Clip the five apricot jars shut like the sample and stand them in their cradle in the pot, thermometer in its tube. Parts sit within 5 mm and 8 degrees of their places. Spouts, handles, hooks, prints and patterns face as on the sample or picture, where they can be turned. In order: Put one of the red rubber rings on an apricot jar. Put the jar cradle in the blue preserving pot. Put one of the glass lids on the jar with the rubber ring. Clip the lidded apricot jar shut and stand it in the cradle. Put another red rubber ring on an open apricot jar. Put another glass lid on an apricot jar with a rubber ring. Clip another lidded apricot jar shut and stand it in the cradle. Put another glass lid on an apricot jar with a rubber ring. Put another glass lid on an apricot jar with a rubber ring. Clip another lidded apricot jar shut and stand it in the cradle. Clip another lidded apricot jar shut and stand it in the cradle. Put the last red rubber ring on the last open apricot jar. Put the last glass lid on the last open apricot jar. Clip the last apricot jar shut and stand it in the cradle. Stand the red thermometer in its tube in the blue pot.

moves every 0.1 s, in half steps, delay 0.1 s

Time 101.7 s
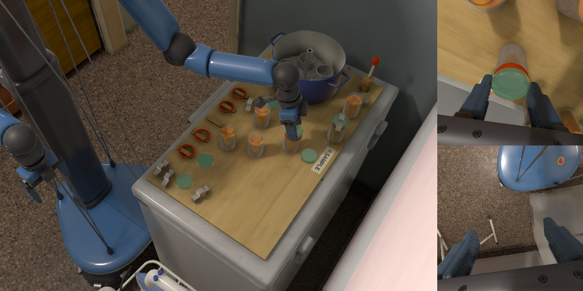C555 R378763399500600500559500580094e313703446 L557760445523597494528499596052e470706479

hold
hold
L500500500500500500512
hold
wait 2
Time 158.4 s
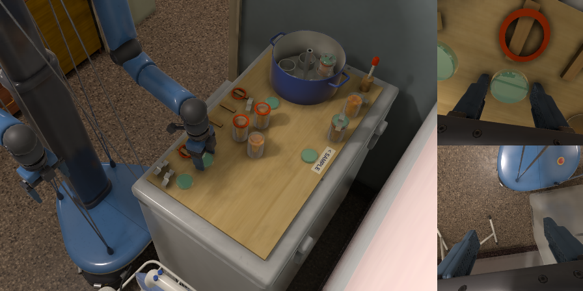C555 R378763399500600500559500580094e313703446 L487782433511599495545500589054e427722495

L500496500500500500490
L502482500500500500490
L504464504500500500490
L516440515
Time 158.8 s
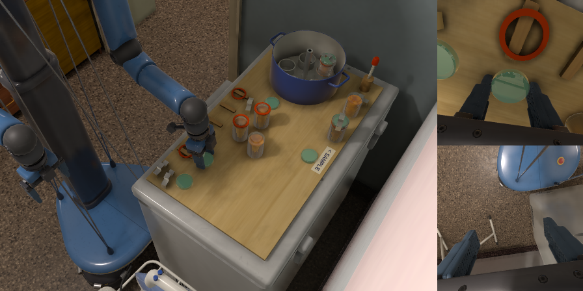C555 R378763399500600500559500580094e313703446 L487781433511599495545500589052e427722495

L529426525
L543422535
L551426544
L560438550
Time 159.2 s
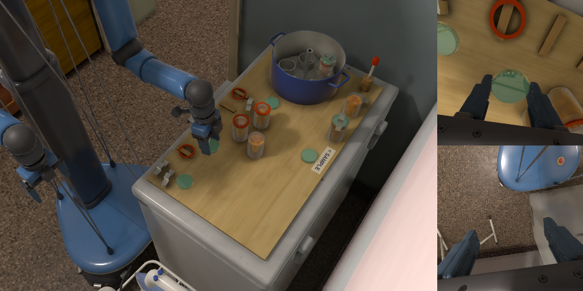C555 R378763399500600500559500580094e313703446 L493766438511599495545500589052e429722494

L568454556
L570474560500500498500
L568490558
L553498546
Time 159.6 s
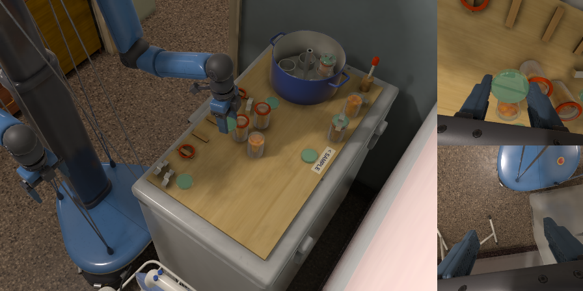C555 R378763399500600500559500580094e313703446 L507756450511599494545500589052e435721492

L535500529
L518500515
hold
hold
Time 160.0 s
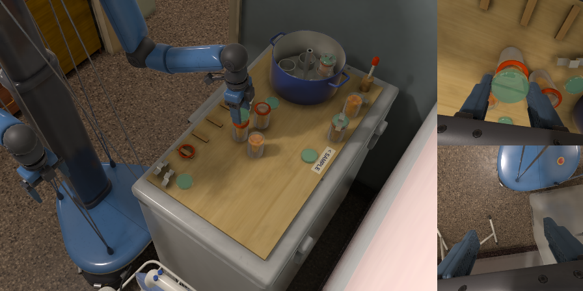C555 R378763399500600500559500580094e313703446 L516755458511599494545500589052e439720492

hold
L500510500
L500520500
L500520500
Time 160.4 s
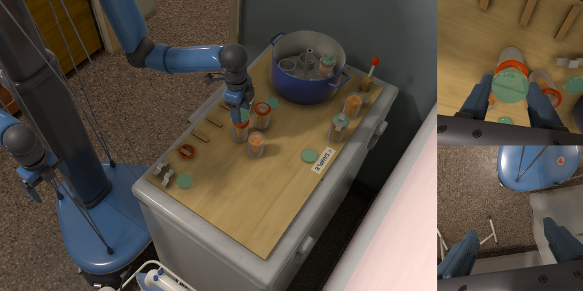C555 R378763399500600500559500580094e313703446 L516756458511599495545500589052e439720492

L500518498
L500516498
L498514500
hold
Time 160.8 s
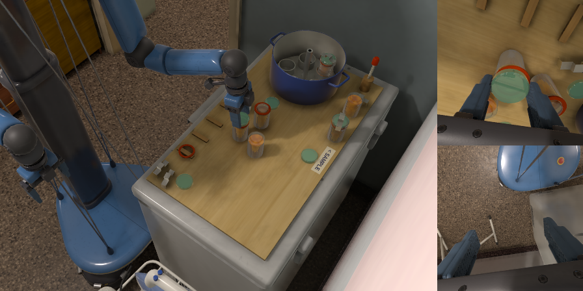C555 R378763399500600500559500580094e313703446 L516761457511599495545500589052e438720492

hold
hold
L500500500500500500513
hold
hold
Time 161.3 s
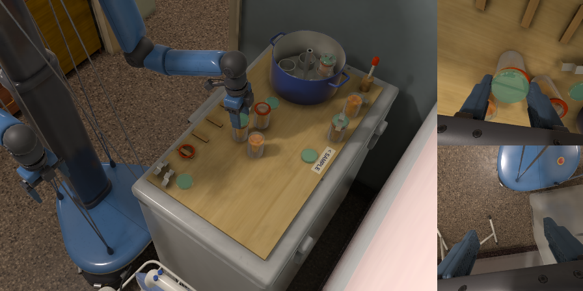C555 R378763399500600500559500580094e313703446 L516762457511599494545500589052e438721493

hold
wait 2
L500502500
L502506500
L500512500
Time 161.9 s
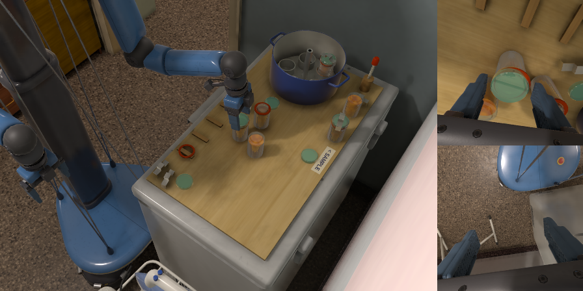C555 R378763399500600500559500580094e313703446 L516762457511599495545500589065e438721493

L500514500
hold
L500502500
hold
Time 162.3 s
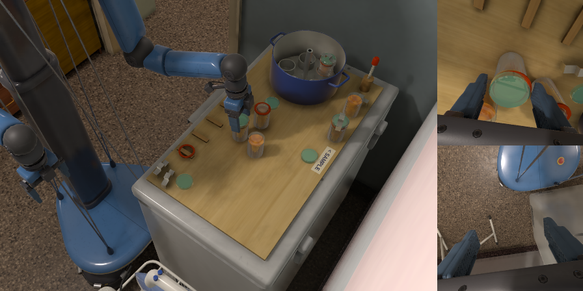C555 R378763399500600500559500580094e313703446 L516764457511599495545500589065e437721493

hold
L500500500500498500487
hold
hold
hold
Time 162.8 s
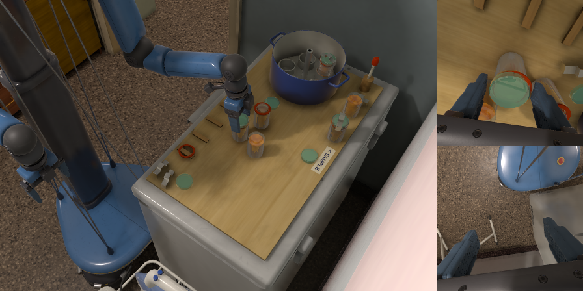C555 R378763399500600500559500580094e313703446 L516764457511599495544500590063e437721493

hold
L500498500500500500497
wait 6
L500498500500500500512
hold
hold
hold
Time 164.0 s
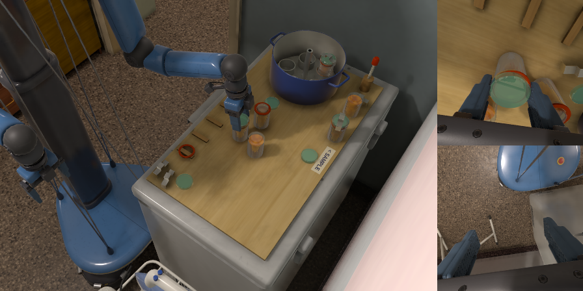C555 R378763399500600500559500580094e313703446 L516764457511599495544500590053e438721493

hold
hold
hold
hold
L498484500
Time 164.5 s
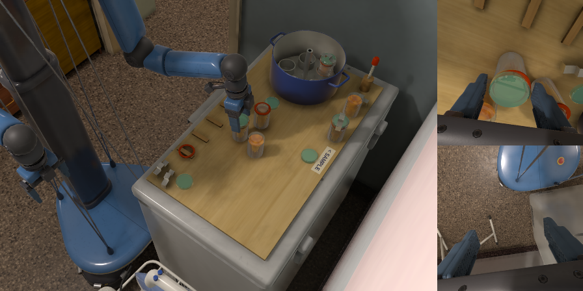C555 R378763399500600500559500580094e313703446 L516764457511599495544500590065e438721493

L496466498
L484454491500502500500
L469456483498504498500
L445472470498506496500
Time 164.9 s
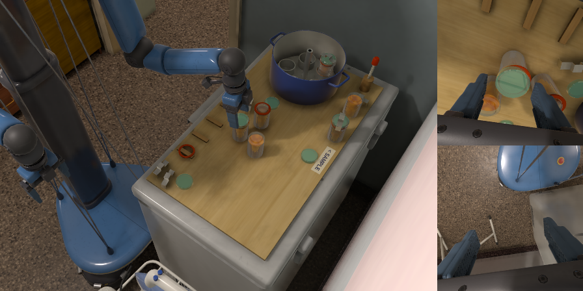C555 R378763399500600500559500580094e313703446 L514757456512599494545500589065e438721492

L423490459496506494500
L415504455496506492500
L413512455496506494500
L413520455494508494500
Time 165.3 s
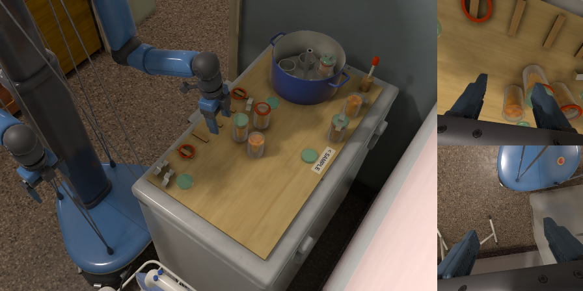C555 R378763399500600500559500580094e313703446 L497755447517598492549499587065e427722496

L415524455494508494500
L415524455494508494500
L416524453494508494500
L416526453494506494500
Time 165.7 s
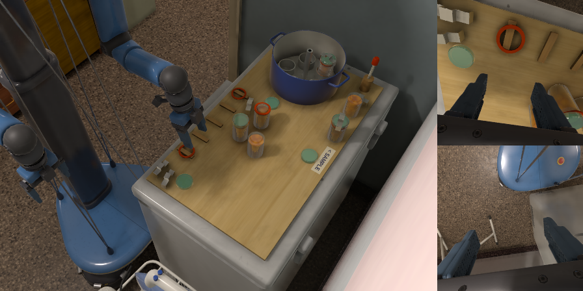C555 R378763399500600500559500580094e313703446 L478760437521597487554499584065e418722505

L416526453494506494500
L417524455496508496500
L425522459496508496500
L443518468496504496500
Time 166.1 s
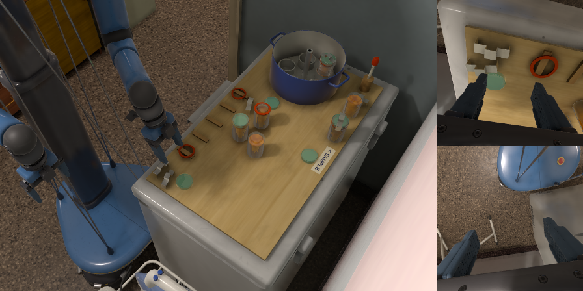C555 R378763399500600500559500580094e313703446 L460765427525595483558499581065e418721511

L463512479496502498500
L480506489
hold
hold
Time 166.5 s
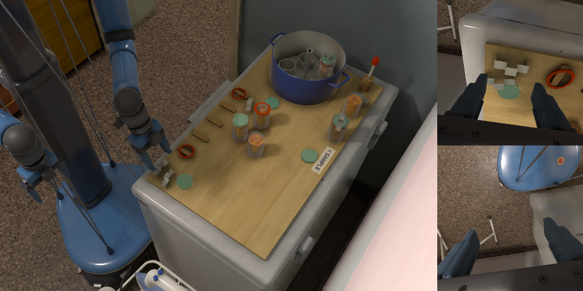C555 R378763399500600500559500580094e313703446 L453768424527594481559500580065e420721512

hold
L500514498500502500471
L500528498
L500534500
L502530500
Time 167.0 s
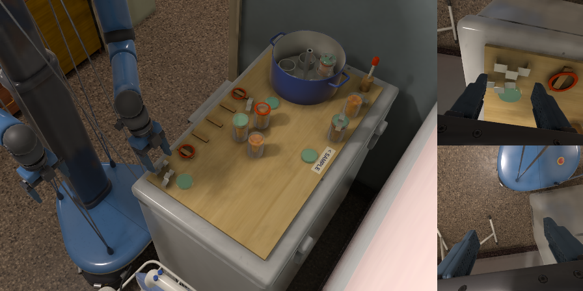C555 R378763399500600500559500580094e313703446 L453771423526594481560500580065e420721512

L500524502
L500518502
L500510500
hold
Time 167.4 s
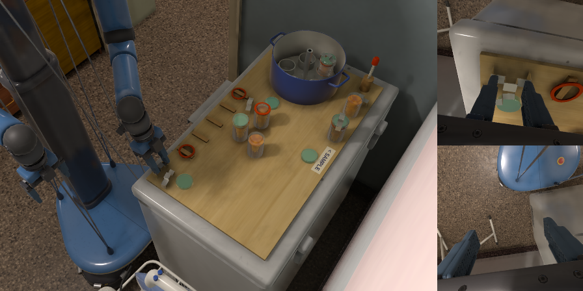C555 R378763399500600500559500580094e313703446 L453776424526594481560500580036e420721513

hold
L500498500500500502464
hold
hold
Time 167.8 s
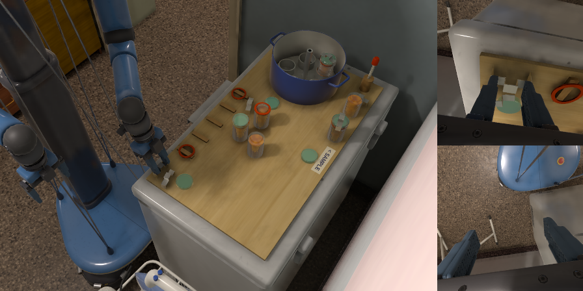C555 R378763399500600500559500580094e313703446 L453777423526595480560500580036e420721513

L500500500
hold
hold
L500498500
L500482500
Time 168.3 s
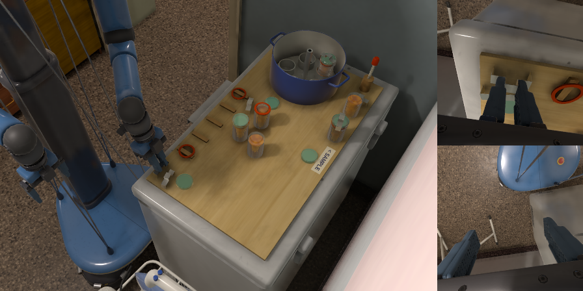C555 R378763399500600500559500580094e313703446 L453777423526595480560500580017e420721513

L504464502
L516442509500502498500
L530430515500506498500
L551440528500512500500
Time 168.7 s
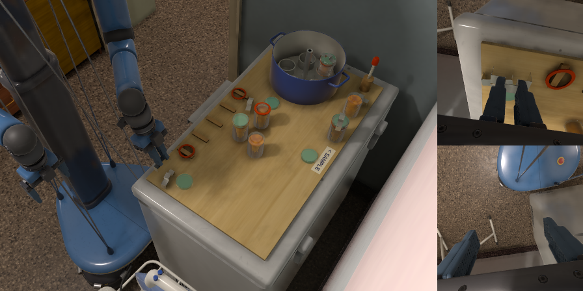C555 R378763399500600500559500580094e313703446 L455767425526594480561500579017e419721513

L573456538500518500500
L585466543500520500500
L587470543502520500500
L587472543502520498500
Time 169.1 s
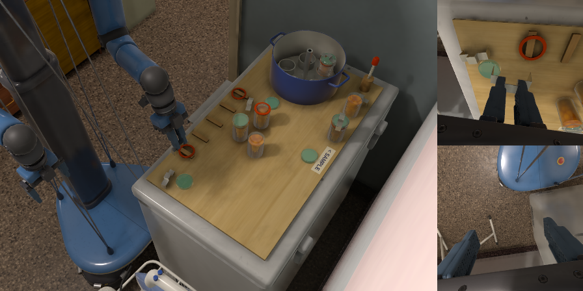C555 R378763399500600500559500580094e313703446 L471757433522595476571501570017e415721512

L587472545500520498500
L587472545500520498500
L587472545502520498500
L587478545502520500500
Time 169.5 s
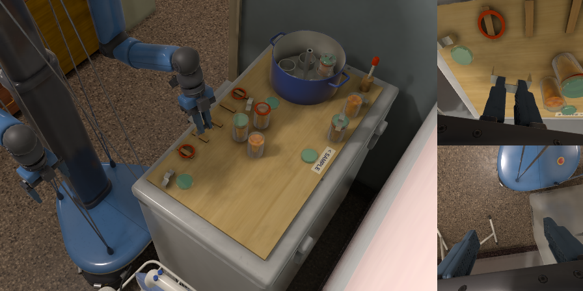C555 R378763399500600500559500580094e313703446 L490751443519594473581500558017e417722504

L586484547500520500500
L585494545500520500500
L579502541502518498500
L559508530502514498500
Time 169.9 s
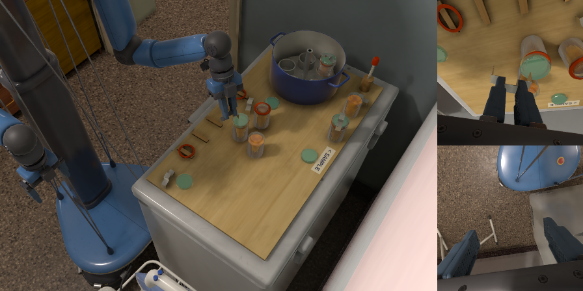C555 R378763399500600500559500580094e313702446 L509749453514595471589501545017e429722497

L537510521500508500500
L516506511500504500500
L504502502
hold
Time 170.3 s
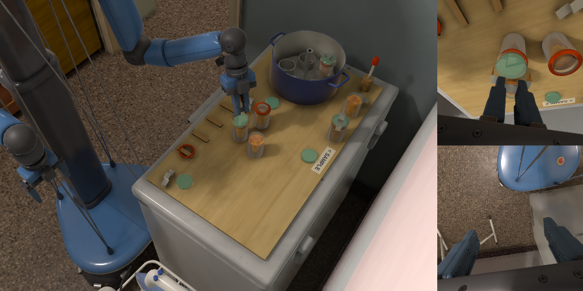C555 R378763399500600500559500580094e313703446 L516750457512595470592500539017e436721495

hold
L500516500
L500530500
L500530500
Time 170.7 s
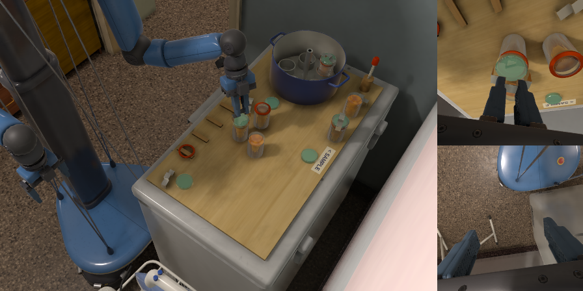C555 R378763399500600500559500580094e313703446 L516753457513595470592500540017e436721496

L498524500
L498520500
L500518500
L500520500
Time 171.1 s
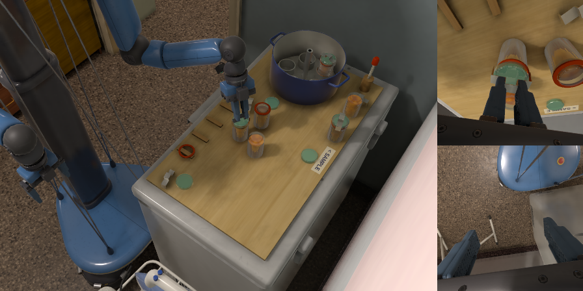C555 R378763399500600500559500580094e313703446 L516758457513595470592500540017e434721496

L500528498
L502538498
L502546496
L502548496
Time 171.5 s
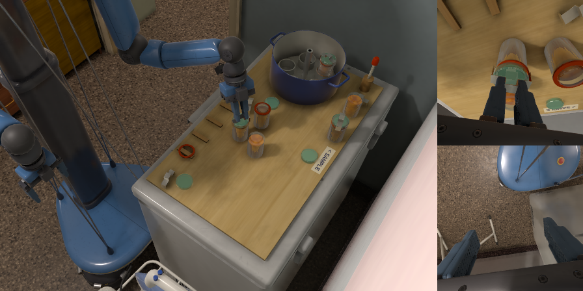C555 R377763399501600500559500580094e313702446 L516758457514594469592499540017e434721496

hold
hold
L500544498
L500532498
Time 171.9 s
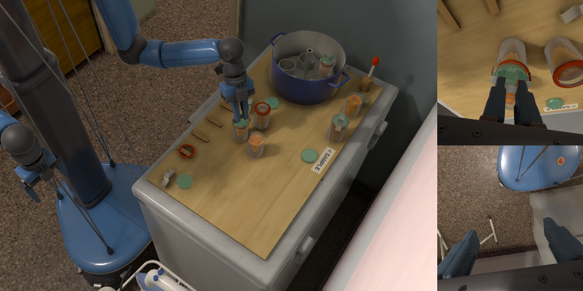C555 R377764399501600500559500580094e313702446 L516758457515594469592499540017e434721496

L500518500
L500502500
L498486500
L498474502502500502500
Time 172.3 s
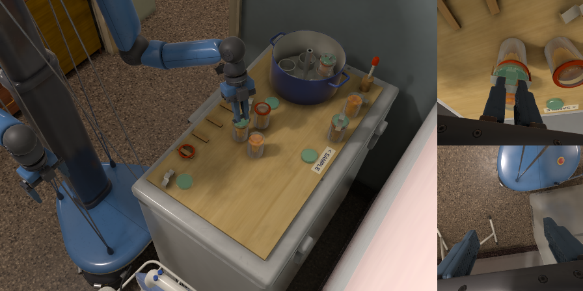C555 R378764399500600500559500580094e313703446 L516758457513594470592500540017e434722496

L498468502
L496478500
L498488500
hold
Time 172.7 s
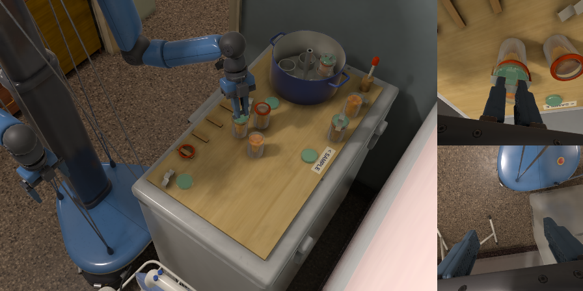C555 R378763399500600500559500580094e313703446 L516754457513595470592500540017e435721496

hold
hold
hold
hold
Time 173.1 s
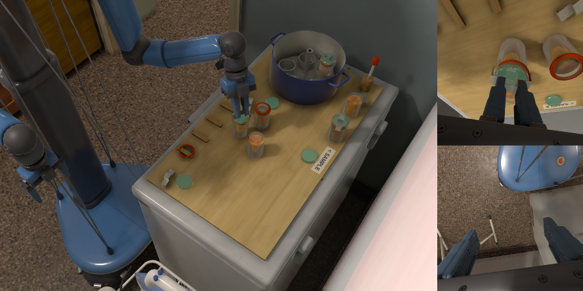C555 R378763399500600500559500580094e313703446 L516754457513595470592500540017e435721496

hold
L500478500
L506456502500496500500
L522430509500488500500
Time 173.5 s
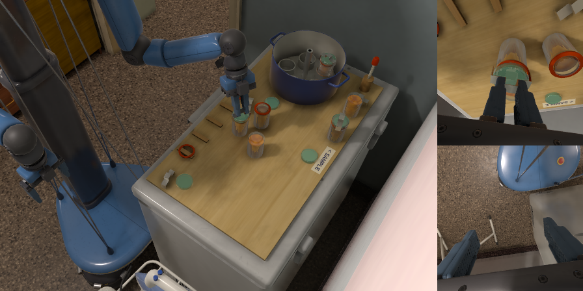C555 R378763399500600500559500580094e313703446 L516750457513595470592500540017e435721496

L538416515500478500500
L555420526500464500500
L571436534498454498500
L579456543498448498500
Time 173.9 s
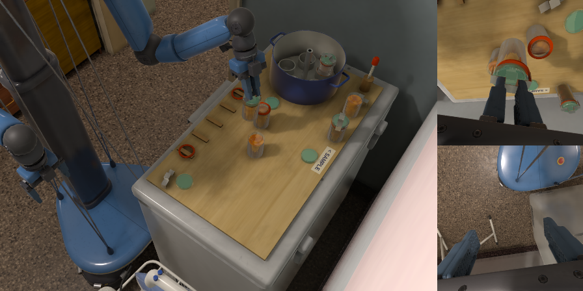C555 R378763399500600500559500580094e313703446 L526734461519595473581500558017e446719493

L580470549500446500500
L576476553500444500500
L572478558500444498500
L564478564500444498500
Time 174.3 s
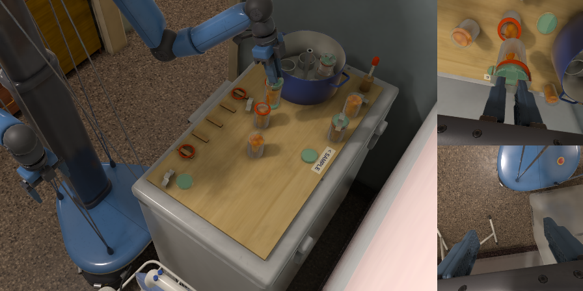C555 R378763399500600500559500580094e313703446 L543728472528594483551500586017e458715493

L558476570500444498500
L549480578500444498500
L543486581500444498500
L539492585500444498500
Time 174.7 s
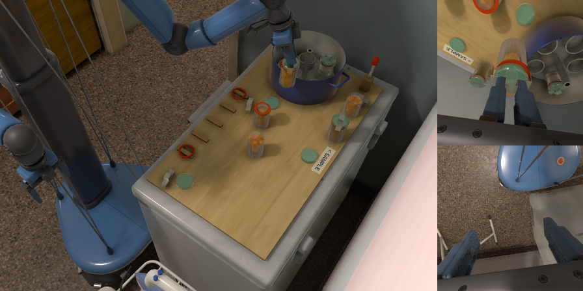C555 R378763399500600500559500580094e313702446 L556724488534594496510500599017e467711495

L533498585500446498500
L526518573502454498500
L518540557502466498500
L509570536500476500500
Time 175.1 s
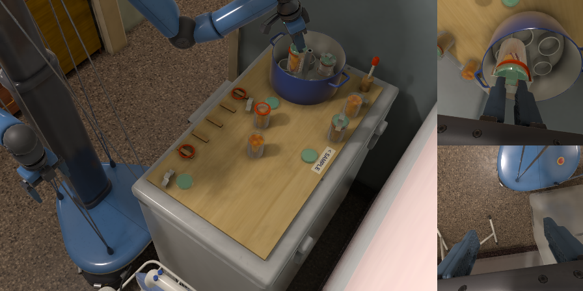C555 R378763399500600500559500580094e313703446 L563727505534594510473500596017e472708499

L503588520500480500500
L500572510500470500500
L496544506500458500500
L496518502500456500500
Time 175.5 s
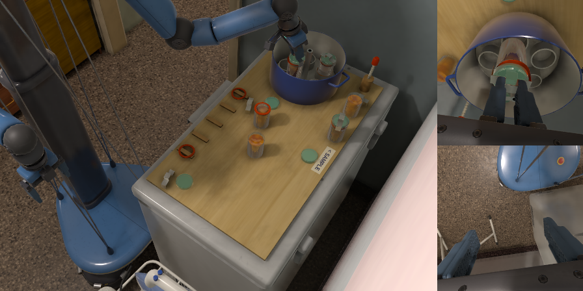C555 R378763399500600500559500580094e313703446 L564742510531594517452500588017e469709500

L496506500500464500500
L498500500500480498500
L498498500
hold
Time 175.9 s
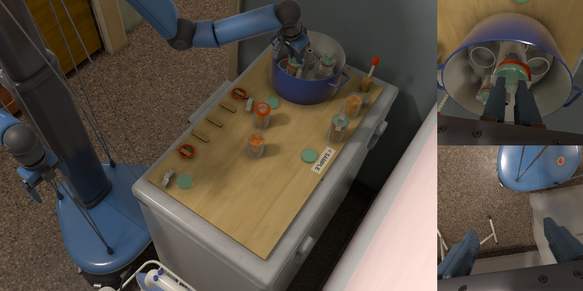C555 R378763399500600500559500580094e313703446 L564744511527594523434500575017e470709498

hold
hold
hold
hold
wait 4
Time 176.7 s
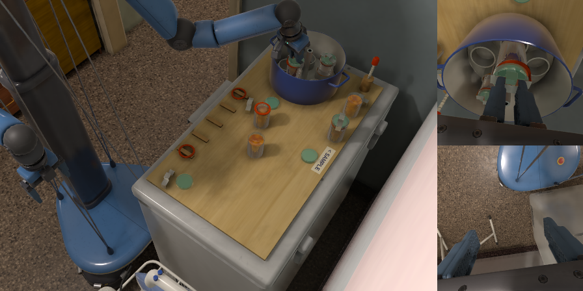C555 R378763399500600500559500580094e313703446 L564744510527594523435500576017e470709498

hold
hold
hold
hold
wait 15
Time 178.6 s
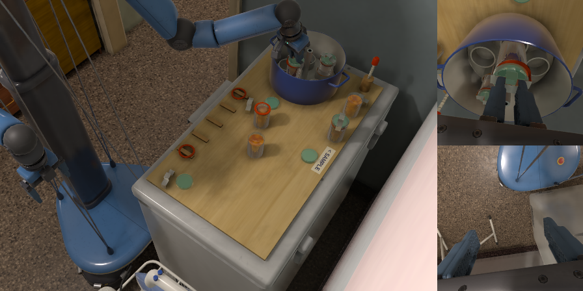C555 R378763399500600500559500580094e313703446 L564744510527594523435500576017e470709498

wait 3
L498498500
L498510500
L496522502
L496530502
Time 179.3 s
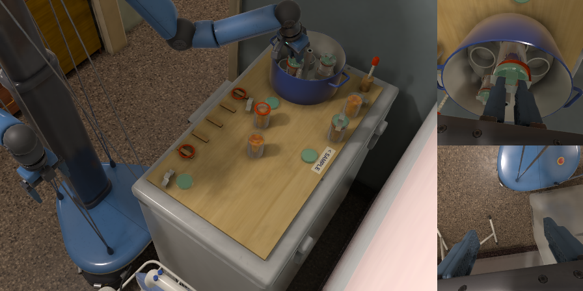C555 R378763399500600500559500580094e313703446 L564745511527594523435500576017e470709498

L498534500
L500532500
L502526500
L502520500
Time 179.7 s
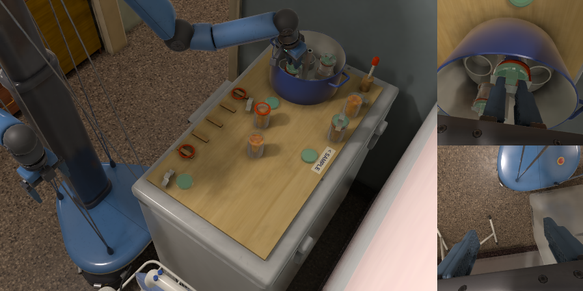C555 R378763399500600500559500580094e313703446 L563753511527594523435500576017e468710499

L502516500
L500508500
hold
hold
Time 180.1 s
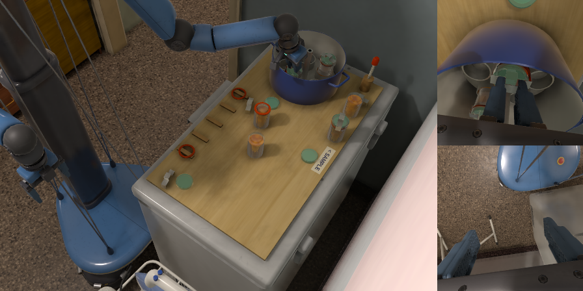C555 R378763399500600500559500580094e313702446 L564756511527594523435500576017e468710499

hold
L500500500500500502517
L500498500
hold
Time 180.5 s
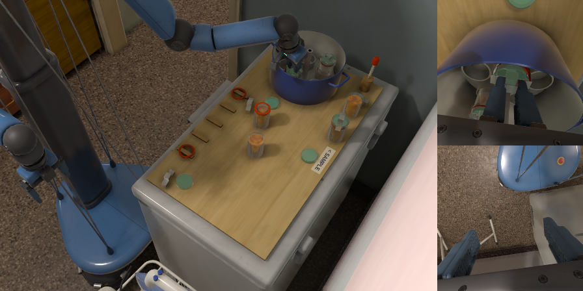C555 R378763399500600500559500580094e313703446 L564757511526594523435499576019e469710499

hold
hold
hold
hold
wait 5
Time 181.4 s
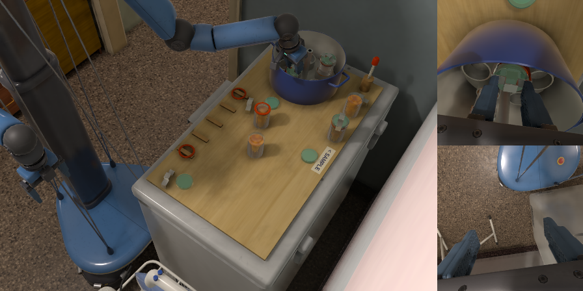C555 R378763399500600500559500580094e313703446 L564756511526594523435500576034e469710499

hold
hold
hold
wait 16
L500496500500500500530
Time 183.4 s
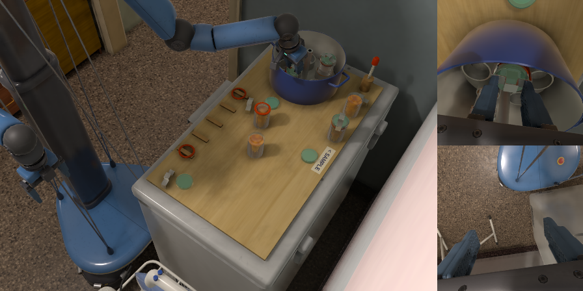C555 R378763399500600500559500580094e313703446 L564756511526594523435500576034e469710499

L498480498
L494462496498498500500
L479452481496498506500
L461454463492498512500
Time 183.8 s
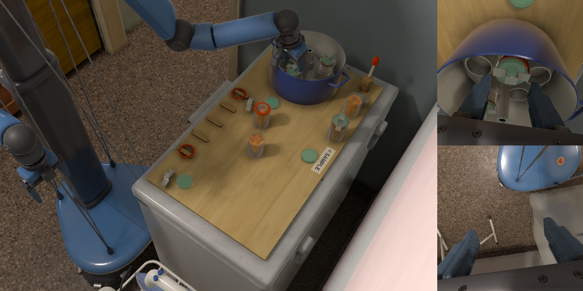C555 R378763399500600500559500580094e313703446 L563751510526594522434500575062e469710498

L442476442485496516500
L428504432483496519500
L440538444485496518500
L459566461490498512500
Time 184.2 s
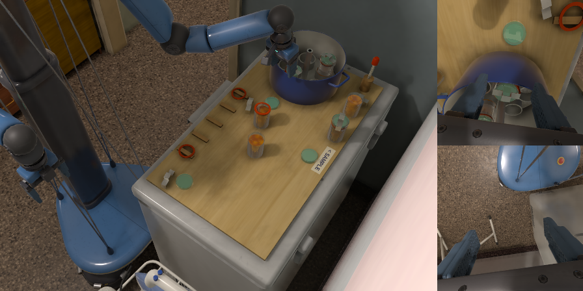C555 R378763399500600500559500580094e313703446 L550748498514598513432500574064e466711496

L477588479494498508500
L488594490
L492576494498500502500
L494552496
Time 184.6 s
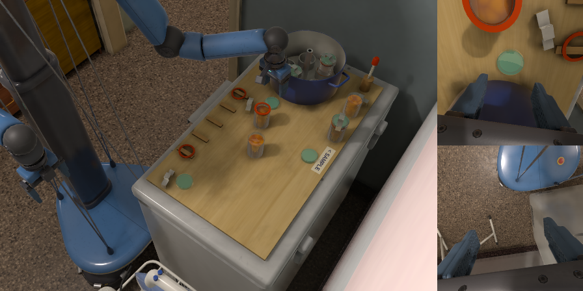C555 R378763399500600500559500580094e313703446 L545766493509599510431499573064e461713496

L498524498
hold
hold
L500500500
